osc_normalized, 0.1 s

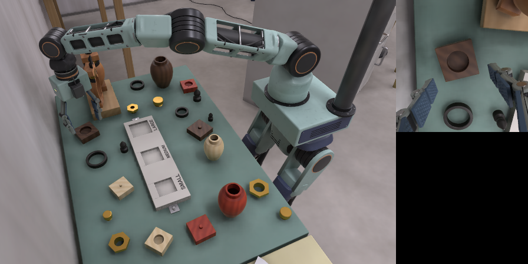R 680 -188 980, -1 1 -100, -94 -34 0, 84. Base. Camera 633 652 1673, -28 -65 -70, -92 40 0

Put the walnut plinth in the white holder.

[0.016, -0.027, -0.021, 0.000, 0.000, 0.000, -0.22, 0.000, 0.000, 0.000]
